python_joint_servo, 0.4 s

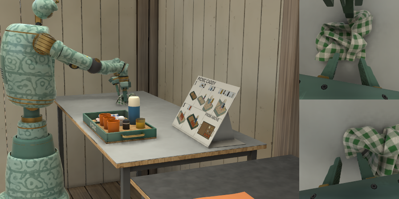R joints 69 -2 -64 42 80 -100 -96, 597 -49 40, 7 -1 -100, 25 97 0, 35. L joints 63 3 -32 41 80 -98 -72, 625 83 58, 5 -42 -91, -88 41 -24, 44. Torso joints 340. Base. Camera -322 -2605 556, 39 90 -19, 92 -39 0
right.servo_j([1.206, -0.030, -1.111, 0.736, 1.393, -1.749, -1.670])
right.gripper.move(0.035)
left.servo_j([1.092, 0.060, -0.558, 0.721, 1.401, -1.705, -1.253])
left.gripper.move(0.044)
torso.move(0.340)
base.move(0.000, 0.000, 0.000)

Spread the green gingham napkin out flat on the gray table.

right.servo_j([1.197, -0.045, -1.117, 0.702, 1.373, -1.712, -1.693])
left.servo_j([1.074, 0.046, -0.567, 0.714, 1.379, -1.669, -1.265])
